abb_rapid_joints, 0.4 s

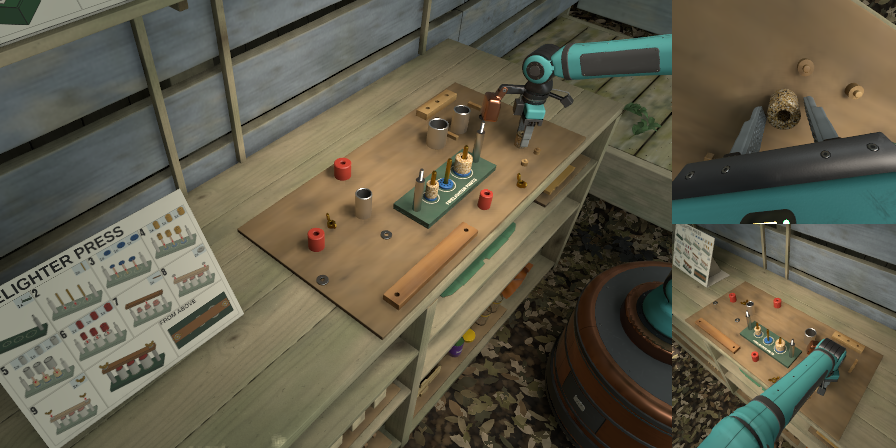R joints 17 0 115 0 65 -38, 597 -168 43, 0 0 -100, -35 94 0, 50. Camera 513 1213 960, 31 -64 -70, -90 -44 0
MoveAbsJ [17.3,-0.4,114.9,-0.1,65.3,-37.9], vmax, fine, tool0;
g_MoveTo 49.7;

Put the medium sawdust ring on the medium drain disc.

MoveAbsJ [17.3,-0.3,114.8,-0.1,65.4,-37.8], vmax, fine, tool0;
g_MoveTo 26.7;
